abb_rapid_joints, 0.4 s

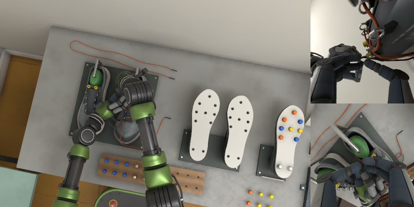R joints -24 42 54 20 -60 148, 692 91 148, -1 0 -100, -62 -78 0, 6, tips 0 -11 130, 12 10 131, -12 14 135. L joints 0 6 72 60 -21 -102, 681 96 140, 73 -66 19, 49 31 -81, 5, tips 0 13 130, 12 -10 129, -12 -9 131. Torso joints 673. Base. Camera 489 -66 1452, 13 4 -99, 19 -98 -1
T_ROB_R: MoveAbsJ [-24.2,41.6,53.5,20.2,-60.0,148.3], vmax, fine, tool0;
T_ROB_R: g_MoveTo 5.5;
T_ROB_R: Set_thumb [0.0,-10.8,129.8];
T_ROB_R: Set_index [11.5,9.5,131.0];
T_ROB_R: Set_middle [-11.5,14.2,135.0];
T_ROB_L: MoveAbsJ [0.0,5.6,72.1,59.8,-20.8,-102.0], vmax, fine, tool0;
T_ROB_L: g_MoveTo 5.5;
T_ROB_L: Set_thumb [0.0,12.7,130.5];
T_ROB_L: Set_index [11.5,-10.4,129.3];
T_ROB_L: Set_middle [-11.5,-9.3,130.7];
Set_torso [673.5];
Set_base [0.0,0.0,0.0];

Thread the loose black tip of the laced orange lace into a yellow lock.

T_ROB_R: MoveAbsJ [-23.0,36.9,70.0,19.0,-71.4,151.3], vmax, fine, tool0;
T_ROB_R: g_MoveTo 6.1;
T_ROB_R: Set_thumb [0.0,-10.7,129.9];
T_ROB_R: Set_index [11.5,9.6,130.9];
T_ROB_R: Set_middle [-11.5,12.4,132.7];
T_ROB_L: MoveAbsJ [1.8,1.0,83.9,40.3,-24.3,-90.6], vmax, fine, tool0;
T_ROB_L: g_MoveTo 4.1;
T_ROB_L: Set_thumb [0.0,11.7,129.5];
T_ROB_L: Set_index [11.5,-9.9,131.3];
T_ROB_L: Set_middle [-11.5,-8.9,130.7];
Set_base [-0.1,0.0,0.0];
